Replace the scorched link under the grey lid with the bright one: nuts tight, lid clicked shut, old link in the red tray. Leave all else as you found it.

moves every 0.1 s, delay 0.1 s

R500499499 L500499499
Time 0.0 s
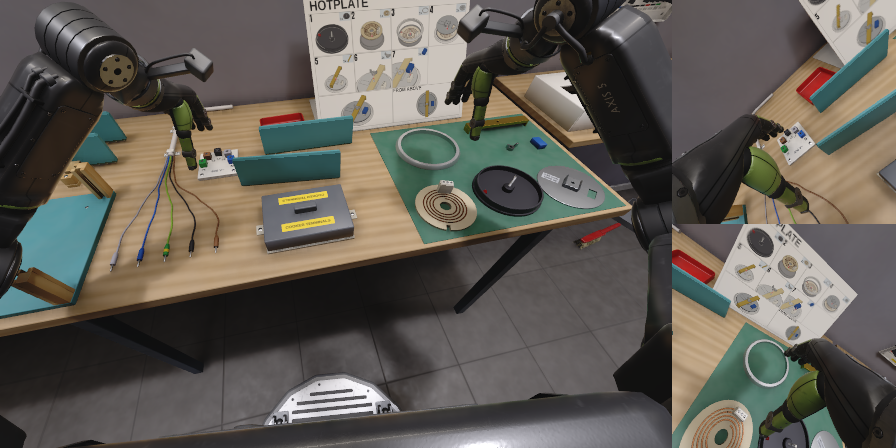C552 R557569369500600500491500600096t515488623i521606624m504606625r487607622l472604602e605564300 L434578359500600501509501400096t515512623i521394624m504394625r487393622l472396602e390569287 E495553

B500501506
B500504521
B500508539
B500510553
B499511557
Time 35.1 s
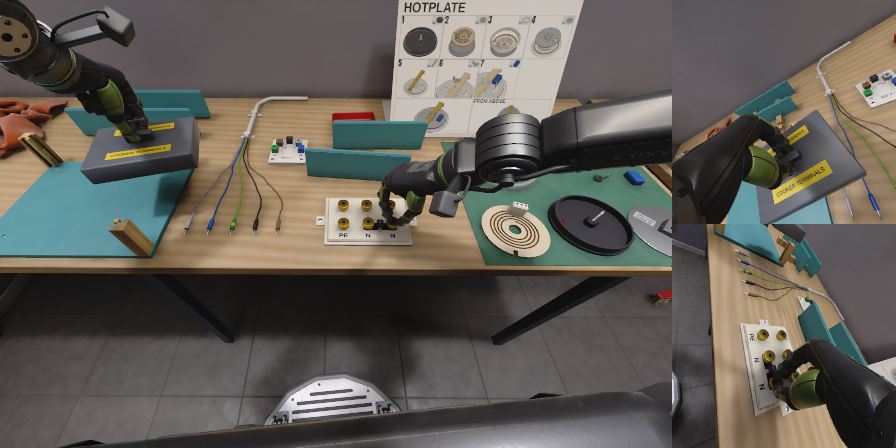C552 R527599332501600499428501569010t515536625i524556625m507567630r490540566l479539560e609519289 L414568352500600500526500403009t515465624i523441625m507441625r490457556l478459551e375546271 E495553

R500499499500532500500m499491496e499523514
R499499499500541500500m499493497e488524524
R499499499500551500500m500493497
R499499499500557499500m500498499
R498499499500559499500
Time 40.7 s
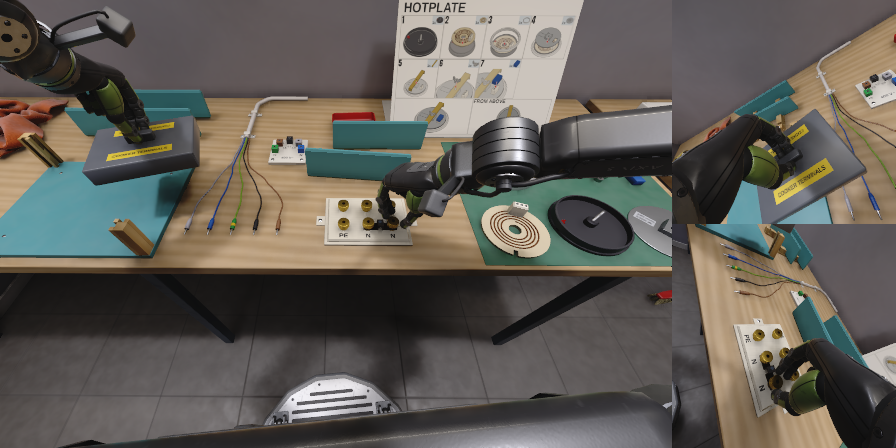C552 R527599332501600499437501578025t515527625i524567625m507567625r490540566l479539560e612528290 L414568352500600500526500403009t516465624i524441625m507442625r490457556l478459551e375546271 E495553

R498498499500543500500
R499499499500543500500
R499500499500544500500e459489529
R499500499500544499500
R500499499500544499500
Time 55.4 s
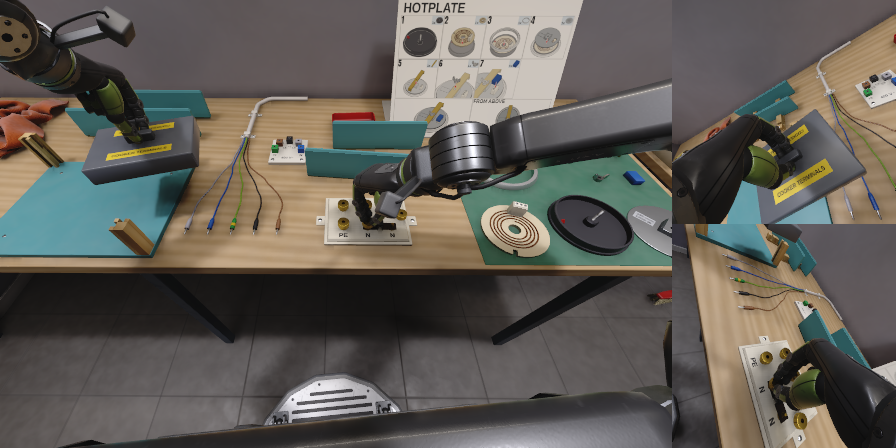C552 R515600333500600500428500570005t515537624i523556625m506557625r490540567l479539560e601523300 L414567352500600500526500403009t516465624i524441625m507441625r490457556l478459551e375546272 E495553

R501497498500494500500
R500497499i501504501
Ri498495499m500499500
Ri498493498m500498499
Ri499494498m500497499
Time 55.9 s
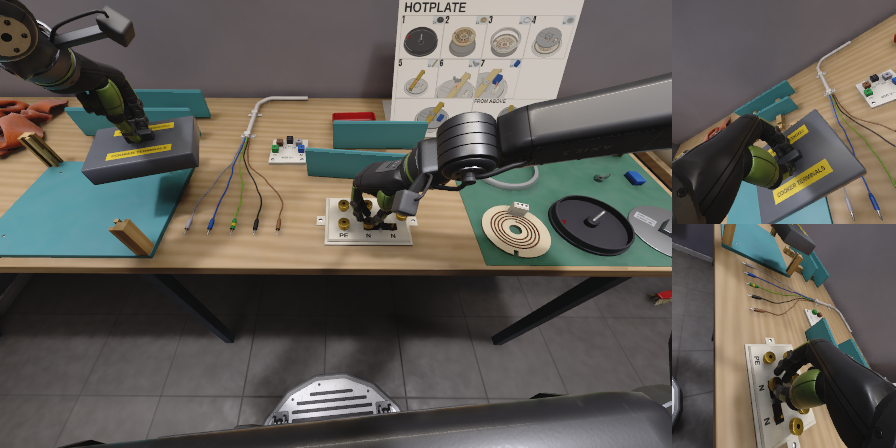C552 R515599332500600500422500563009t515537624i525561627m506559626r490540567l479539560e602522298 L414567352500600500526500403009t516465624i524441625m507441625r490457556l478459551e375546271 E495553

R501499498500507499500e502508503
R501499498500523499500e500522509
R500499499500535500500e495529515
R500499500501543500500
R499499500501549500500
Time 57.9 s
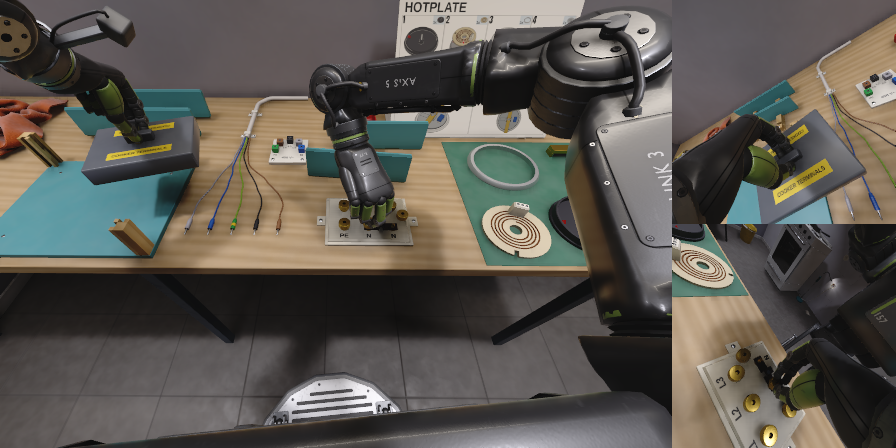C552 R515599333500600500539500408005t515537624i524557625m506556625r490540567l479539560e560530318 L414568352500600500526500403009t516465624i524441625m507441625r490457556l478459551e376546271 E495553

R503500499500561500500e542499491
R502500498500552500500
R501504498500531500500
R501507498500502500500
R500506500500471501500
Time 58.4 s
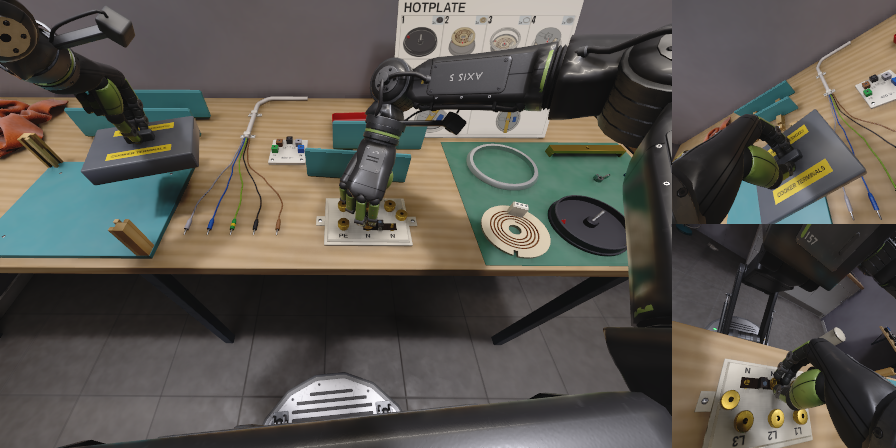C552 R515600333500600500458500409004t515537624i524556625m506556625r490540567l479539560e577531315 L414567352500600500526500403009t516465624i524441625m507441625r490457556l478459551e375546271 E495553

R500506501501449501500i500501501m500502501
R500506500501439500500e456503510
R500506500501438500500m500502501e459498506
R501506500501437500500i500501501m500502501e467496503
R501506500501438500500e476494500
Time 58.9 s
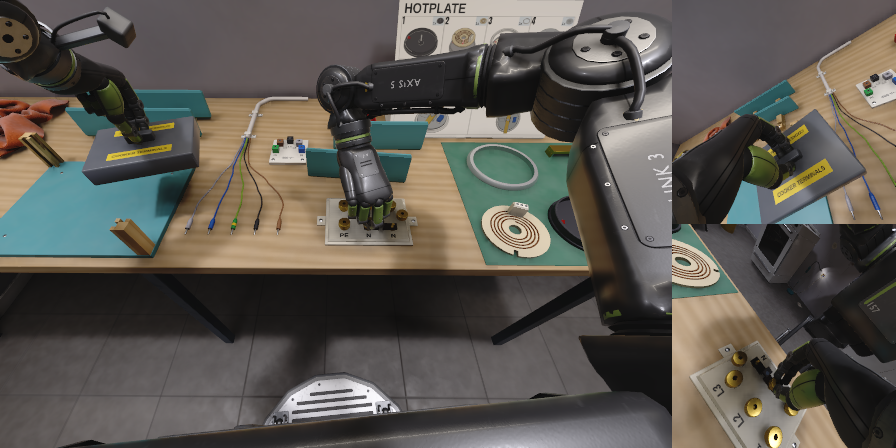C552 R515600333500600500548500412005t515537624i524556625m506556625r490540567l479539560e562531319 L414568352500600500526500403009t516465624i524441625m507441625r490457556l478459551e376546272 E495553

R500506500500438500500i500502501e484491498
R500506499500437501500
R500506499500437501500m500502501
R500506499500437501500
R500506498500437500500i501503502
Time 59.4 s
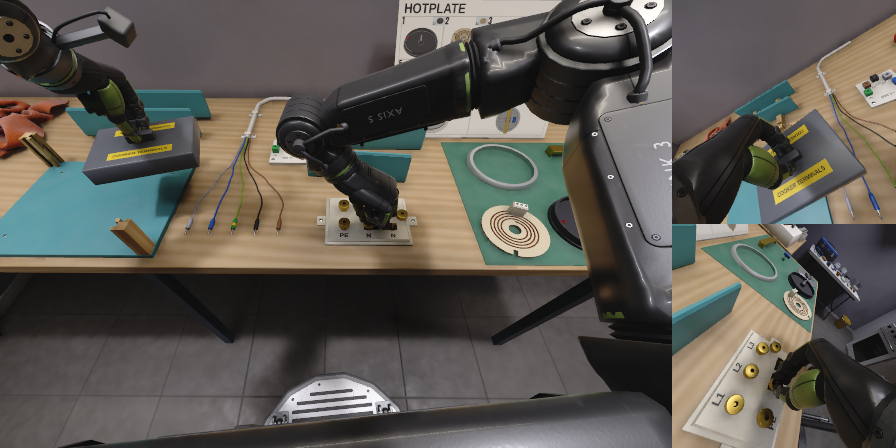C552 R515600333500600500600500505004t515537624i523555625m506556625r490540567l479539560e556526318 L414568352500600500526500403009t516465624i524441625m507441625r490457556l478459551e376546272 E495553

R500506498500438500500e522487493
R501506498499437500500i502504502
R501506497499438500500i502505502
R501506497499438500500i502507502m501503501
R501506497499437500500e556504482
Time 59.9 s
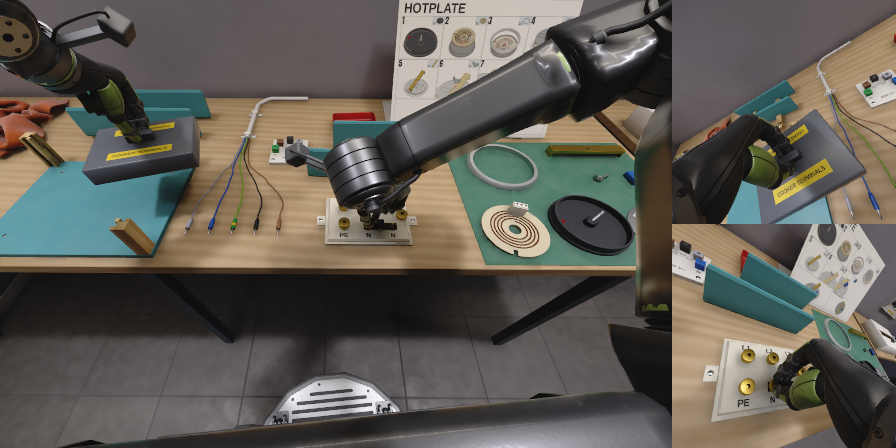C552 R514600333500600501540499592004t515537624i523554625m506557625r490540567l479539560e571519313 L414568352500600500526500403009t516465624i524441625m507441625r490457556l478459551e375546272 E495553

R502506497499438500500i502508501e557507477
R502506496499442500500m500502501e550509476
R502506497500450500500i502508502e536509480
R502506497500457500500i502508502e523502484
R502506497500462499500e508491489
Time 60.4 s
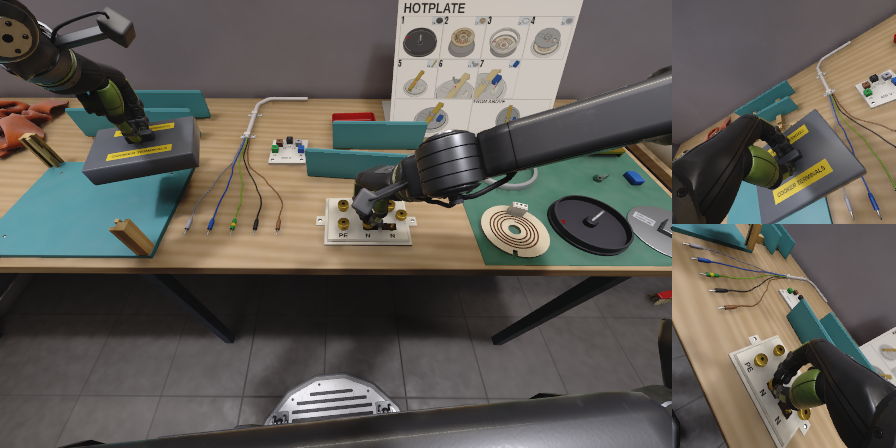C552 R514600333499600500444500583005t515537624i523556625m507557625r490540567l479539560e596521302 L414568352500600500526500403009t516465624i524441625m507441625r490457556l478459551e375546272 E495553

R502502497500474499500e502490493
R501497497500488500500
R501496498i502506502
R501497498500500499500i499497500m500500501e501502500 Li500507498
R500499498500512499500i499494499m500498500e503514505
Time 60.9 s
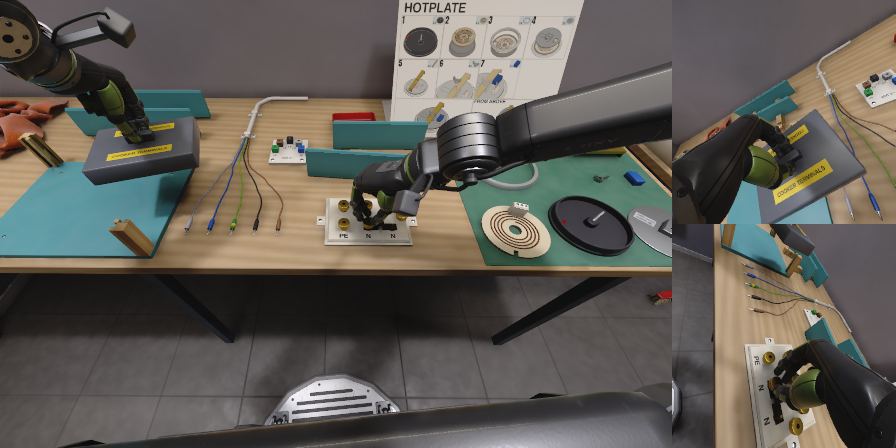C552 R515599332500600500422500563009t515537624i526563627m507559626r490540567l479539560e600517297 L414568352500600500526500403009t516465624i524441625m507441625r490457556l478459551e375546271 E495553

R500500498500528499500i498494499m500498499e504525511
R500499500501537500500i499497499e496527516
R500498500501543500500
R499498499500550500500
R498498499500556499500
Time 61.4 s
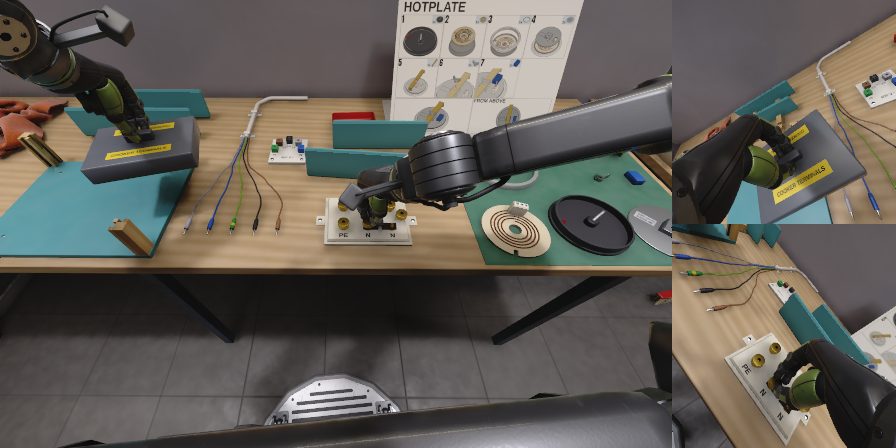C552 R515599332500600499471501596005t515537624i524557625m507557625r490540567l479539560e597526303 L414567352500600500526500403009t516465624i525441625m507441625r490457556l478459551e375546271 E495553

R498499500500559499500
R499500500500560499500e439491520
R500500500500561498500
R501499500500561498500e449494509
R501499499500561499500e458497505
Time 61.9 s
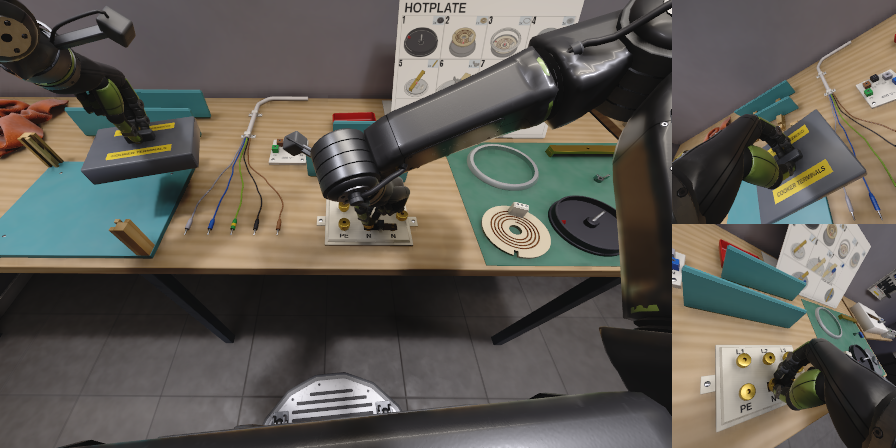C552 R514599332500600500572501570005t515537624i524557625m507557625r490540567l479539560e569523315 L414568352500600500526500403009t516465624i525441625m507441625r490457556l478459551e375546271 E495553

R501499500500560499500
R501500500500561500500
R501500501500560500500e489513505
R502499501500560500500
R502499500500561500500
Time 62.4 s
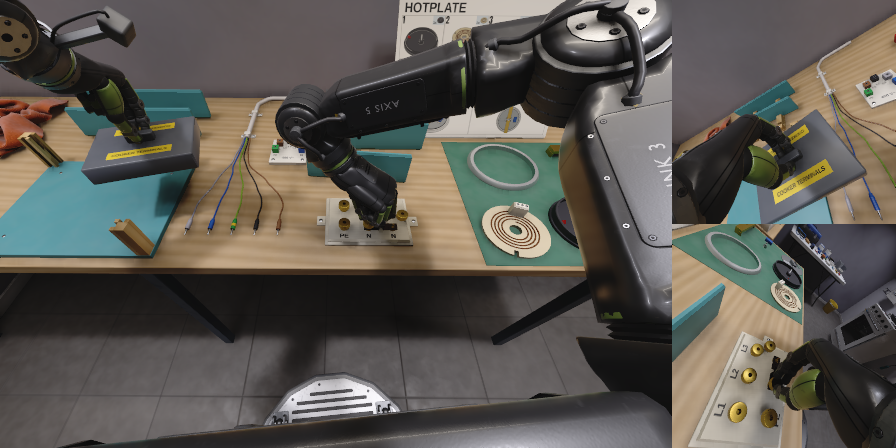C552 R514599333500600500594500466005t515537624i524557625m507557625r490540567l479539560e556527317 L414568352500600500526500403009t516465624i525441625m507441625r490457556l478459551e376546271 E495553

R502500500500560500500
R502499500500559500500
R503499499500560500500e529505498
R503499499500560500500
R502499499500560500500
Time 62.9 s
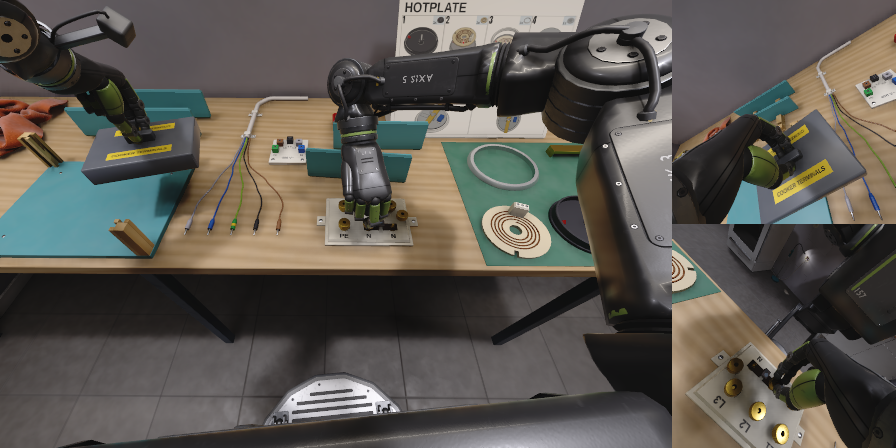C552 R515599333500600500511500401005t515537624i524557625m507557625r490540567l479539560e565532318 L414568352500600500526500403009t516465624i525441625m507441625r490457556l478459551e375546271 E495553

R502499499500547500500
R502499498500523500500
hold
R500499499
hold
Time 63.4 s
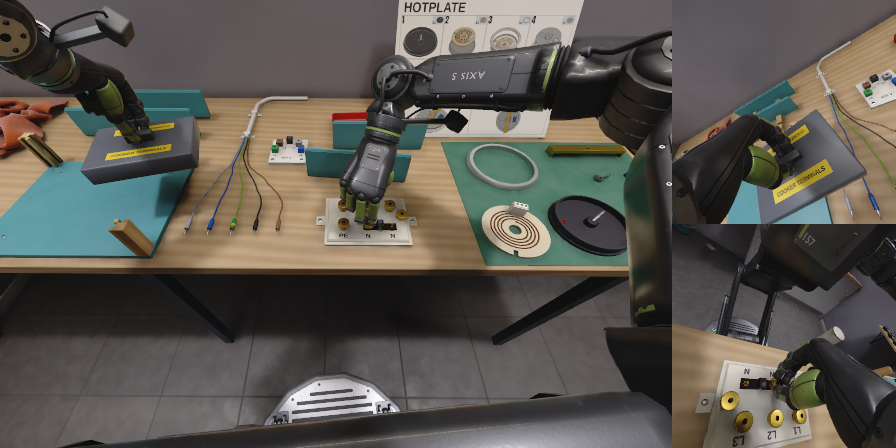C552 R515599333500600500458500409005t515537624i524557625m507557625r490540567l479539560e578531315 L414567352500600500526500403009t516465624i525441625m507441625r490457556l478459551e375546271 E495553

hold
R502504499
R501508499500496500500
R501506499500475501500
R501506500501453501500
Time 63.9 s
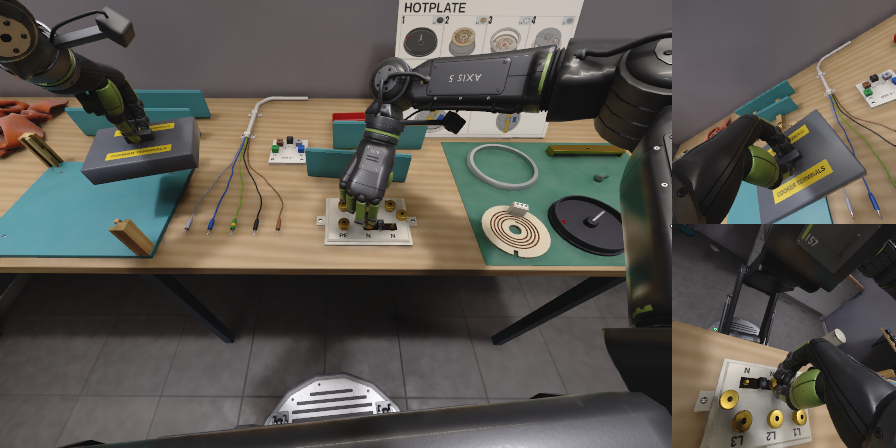C552 R515600333500600500463500407004t515537624i523556625m506556625r490540567l479539560e578532315 L414567352500600500526500403009t516465624i525441625m507441625r490457556l478459551e375546271 E495553

R500506501501441500500
R500506501501439500500i501502501
R500506500500439500500
R501506499500438500500e474494501
R500506500501438501500i501502501e482490499
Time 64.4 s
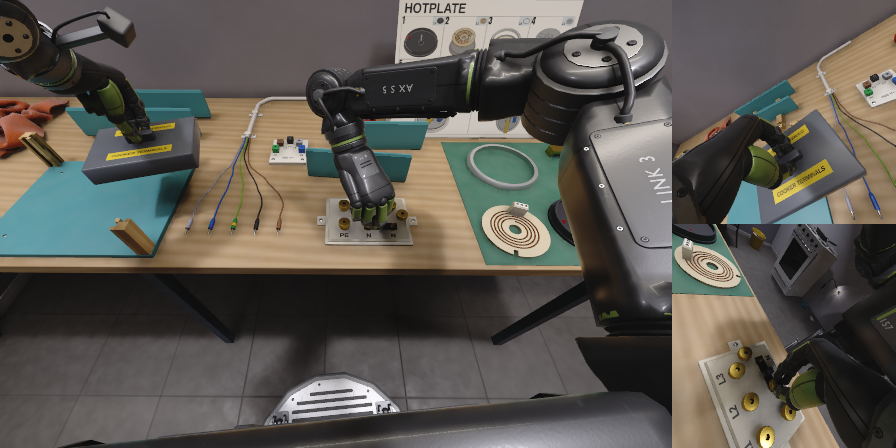C552 R515600333500600499564500423004t515537624i523555625m506556625r490540567l479539560e560533319 L414568352500600500526500403009t516465624i525441625m507441625r490457556l478459551e376546272 E495553

R500506500501439501500e491490498
R500506499500438501500m500501501e499489497
R500505499500439501500i501503502e507488496
R500505499500439501500i501504502e515488495
R500506499500439501500m499502501e522489494
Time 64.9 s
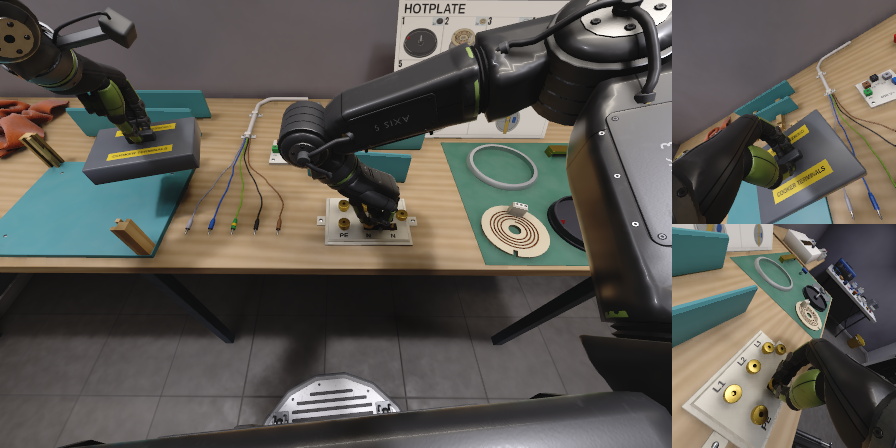C552 R514600333500600500597500524004t515537624i523555625m506556625r490540567l479539560e558526318 L414568352500600500526500403009t516465624i525441625m507441625r490457556l478459551e376546272 E495553

R501506498500439500500
R501506498499438500500i502506502
R501506498499438500500i502507502m500502501 Lt502481493i498507498
R502506497499439501500e555502481
R502506497499439501500i502509502
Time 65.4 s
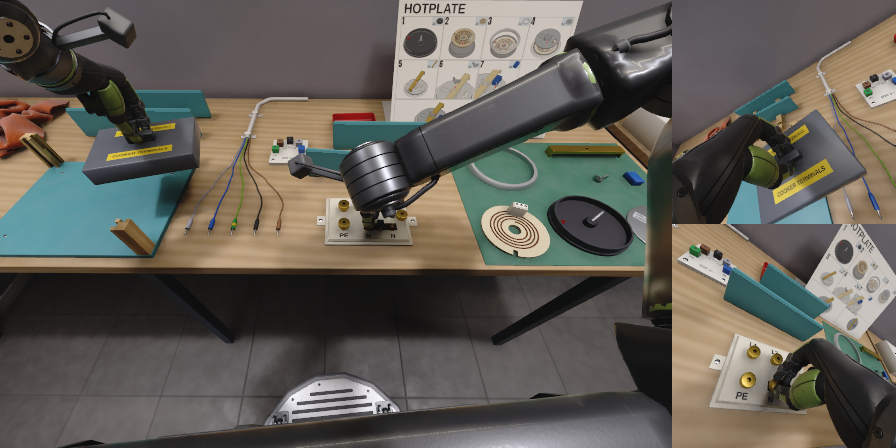C552 R514600333500600501522499598003t515537624i523553625m506556625r490540567l479539560e576521312 L414568352500600500526500403009t516465624i525441625m507441625r490457556l478459551e375546272 E495553

R502506497499441500500m501503501
R502506497499449500500i502509502
R502506497499457500500i502509502e525501483
R502506497499462500500e510491487
R501503498500472500500e504491492
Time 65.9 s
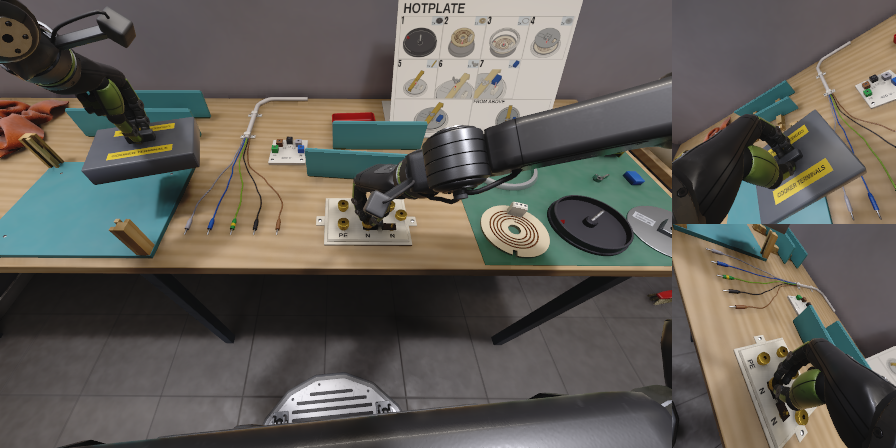C552 R515600333500600500435500576005t515537624i524556625m506557625r490540567l479539560e599522300 L414568352500600500526500403009t516465624i524440626m507441625r490457556l478459551e375546272 E495553

R501498498500487500500i502508503
R501496498m501502502e503501498
Ri501501501m500500501
R500498498499509500500i499494499m500498500e503510503
R500499498500525500500i498493498m499498499e503521509
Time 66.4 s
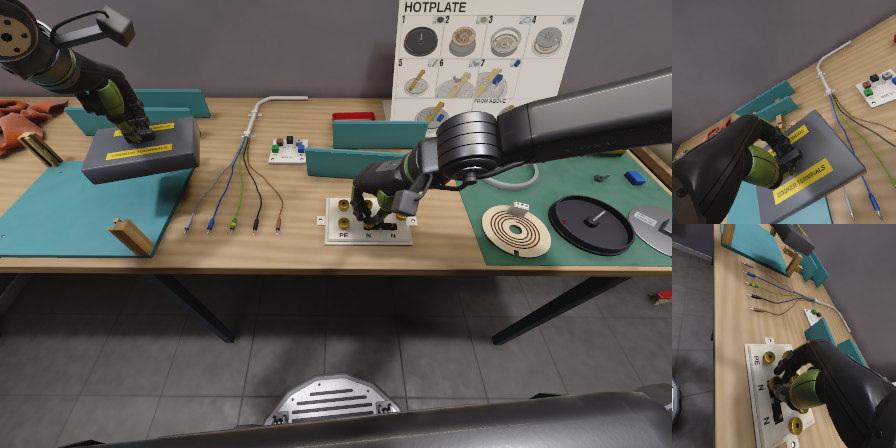C552 R515599332500600500423500564009t515537624i525563627m507559627r490540567l479539560e601520297 L414567352500600500526500403009t516465624i524440626m507441625r490457556l478459551e375546271 E495553

R500499499501536500500e496527516
R500498500501543500500
R499499500500549500500
R498499499500554499500
R498499499500558499500e442492527
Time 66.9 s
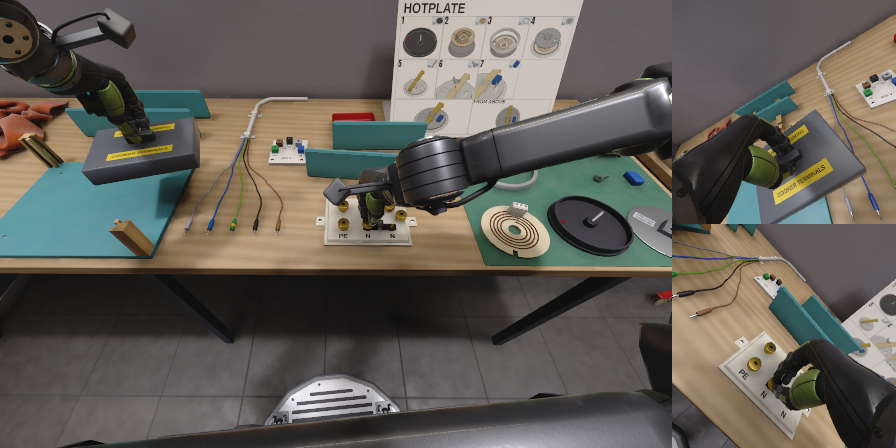C552 R515599332499600499487500599005t515537624i524557625m506557626r490540567l479539560e594528306 L414568352500600500526500403009t516465624i524440626m507441625r490457556l478459551e375546271 E495553

R499499499500561499500e439492522
R500500500500561499500e443495516
R501499500499561499500e448490508
R501499500499561499500e452485502
R501498500500561499500
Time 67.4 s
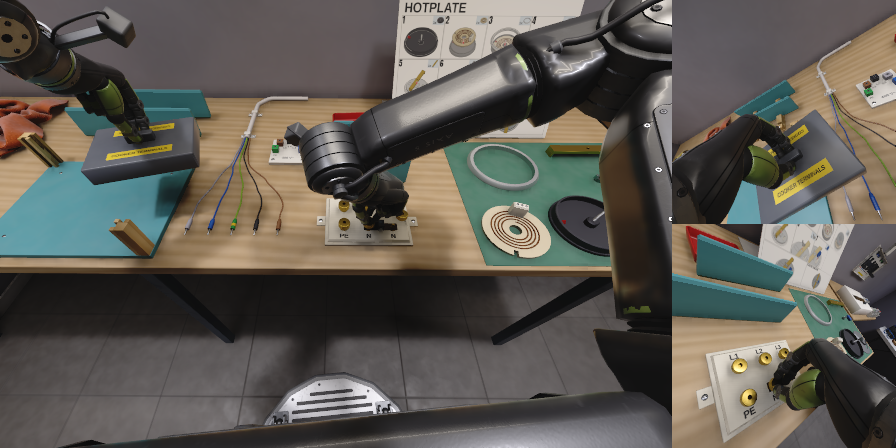C552 R514599332499600500583501556005t515537624i524557625m506557626r490540567l479539560e566524315 L414568352500600500526500403009t516465624i524440626m507441625r490457556l478459551e375546271 E495553

R501499500500561499500e476506504
R501500500500560499500
R501500501500560500500
R502500500500560500500
R503499500500560500500
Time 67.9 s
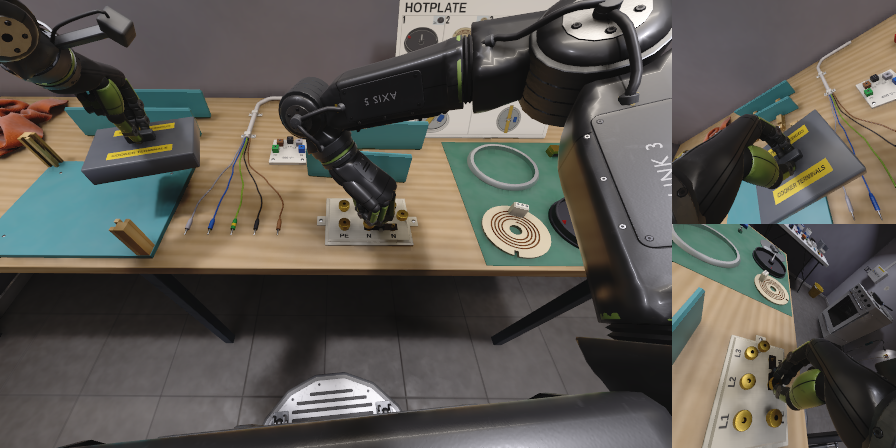C552 R514599333500600500586500449005t515537624i524557625m506557626r490540567l479539560e555526317 L414568352500600500526500403009t516465624i524440626m507441625r490457556l478459551e376546271 E495553

R503499500500559500500e519507501
R502499499500559500500
R502499499500560500500
R502500499500561500500
R502501498500551500500 Lt501482493i498508497
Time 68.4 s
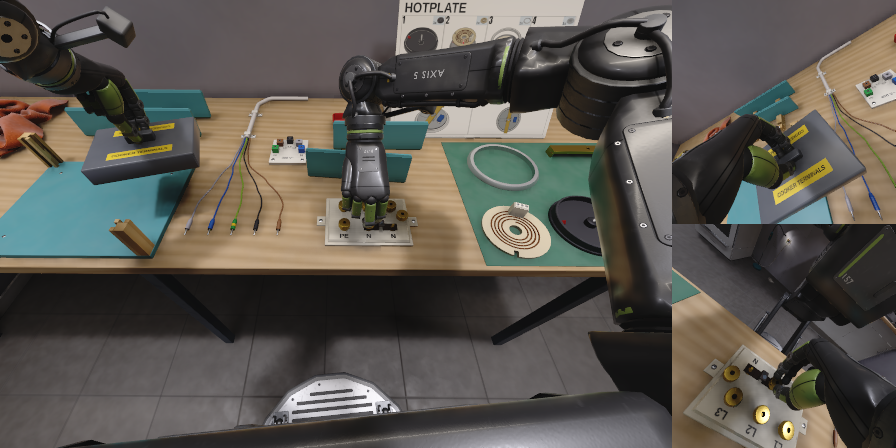C552 R515599333500600500493500400005t515537624i524557625m506557626r490540567l479539560e567530317 L414568352500600500526500403009t516465624i524440626m507441625r490457556l478459551e375546271 E495553

R502504498500528500500
R501507498500499500500
R500507500501469500500
R500506500501447501500
R500506501501439501500e456501509
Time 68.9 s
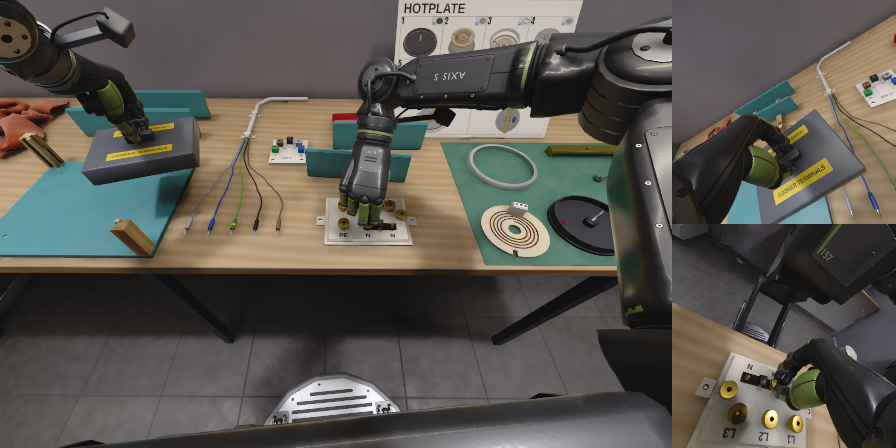C552 R515600333500600500486500401004t515537624i523556625m506556625r490540567l479539560e573531317 L414568352500600500526500403009t516465624i524441625m507441625r490457556l478459551e375546272 E495553

R501506500501438500500e460496505
R501506500501438500500i501501501m501501500e468495502
R501506500500438500500m501501500e476495500
R500506500500438500500i501502501e485492498
R500506500501437501500e493489497
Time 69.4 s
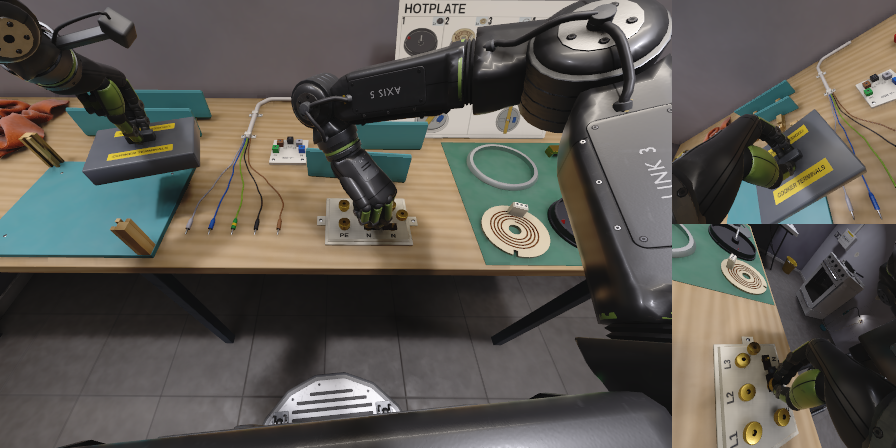C552 R515600333500600500583500444004t515537624i523555625m507557625r490540567l479539560e556528319 L414568352500600500526500403009t516465624i524441625m507441625r490457556l478459551e376546272 E495553

R500506500500437501500
R500506499500437501500i501504501
R500505499500438501500m499500501
R500505498500437501500i502505502
R500505498500438500500
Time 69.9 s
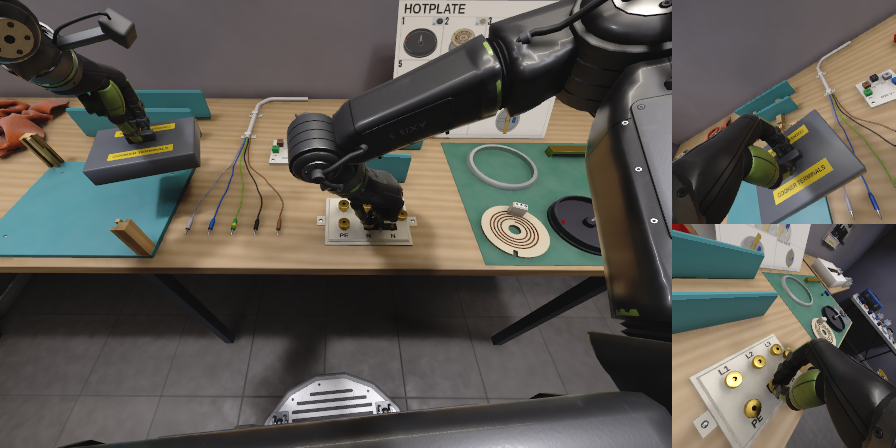C552 R515600333500600500587500550004t515537624i523554624m506556625r490540567l479539560e559521316 L414568352500600500526500403009t516465624i524441625m507441625r490457556l478459551e376546272 E495553

R500505498499438500500i502506502
R500505497499438500500i502507502m500502501
R501505497499437500500
R501505497500439500500i502508503
R502505497500442500500i502508503m501503502e550510475
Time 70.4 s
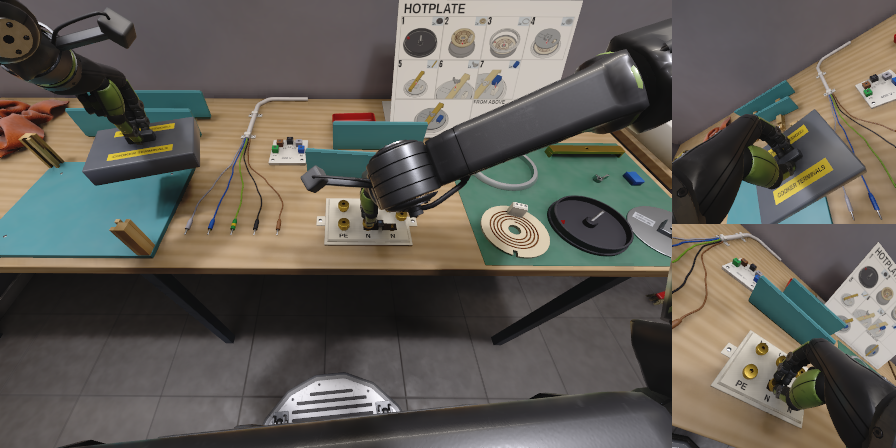C552 R514600333500600499494501600003t515537624i523554624m506555625r490540567l479539560e583520309 L414568352500600500526500403009t516465624i524441625m507441625r490457556l478459551e375546272 E495553

R502505497500450500500e536505478
R502506497500458500500i502509503e521503485
R502506497500463500500e511499490 Lt500482493
R501502498500476500500e506498494
R501496498500490500500i500501500m500504502
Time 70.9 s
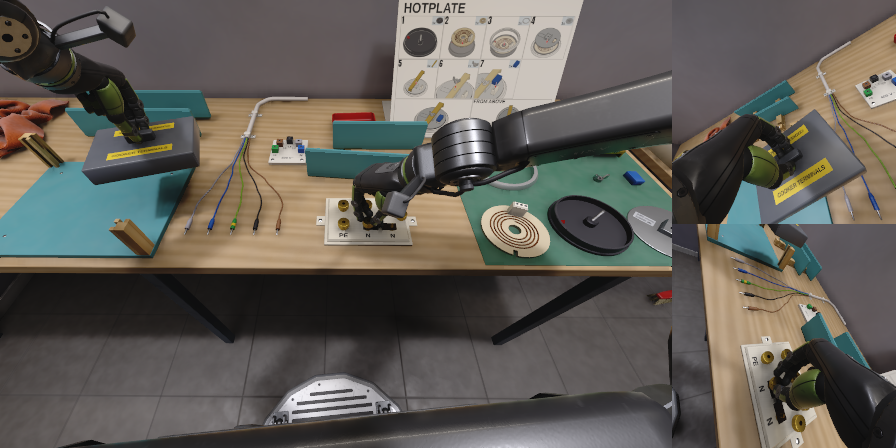C552 R515600333500600500425500566007t515537624i525563628m506554624r490540567l479539560e600520298 L414568352500600500526500403009t516465624i524441625m507441625r490457556l478459551e375546271 E495553

R501495498i499495498m500505502
Ri498494498m500502501
Ri499495498m500499499
Rm500498499
hold
hold
